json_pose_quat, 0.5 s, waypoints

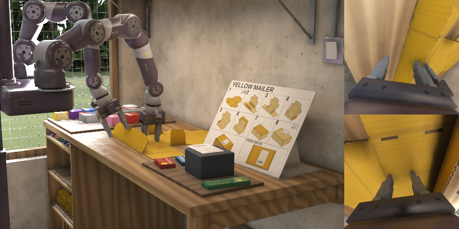R 485 -36 867, 1 20 -98, -100 1 -1, 47. L 369 26 904, 36 -18 -91, 93 3 36, 65. Base. Camera -376 -1799 1316, 47 86 -17, 88 -48 0
{"right": {"position": [0.485, -0.036, 0.867], "rotation": [0.074, -0.701, 0.706, 0.067], "gripper": 0.047}, "left": {"position": [0.369, 0.026, 0.904], "rotation": [0.196, 0.694, 0.690, 0.065], "gripper": 0.065}, "base": [0.000, 0.000, 0.000]}

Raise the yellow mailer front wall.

{"right": {"position": [0.481, -0.035, 0.854], "rotation": [0.075, -0.702, 0.705, 0.070], "gripper": 0.048}, "left": {"position": [0.379, 0.026, 0.890], "rotation": [0.195, 0.696, 0.689, 0.057]}, "base": [0.000, 0.000, -0.001]}
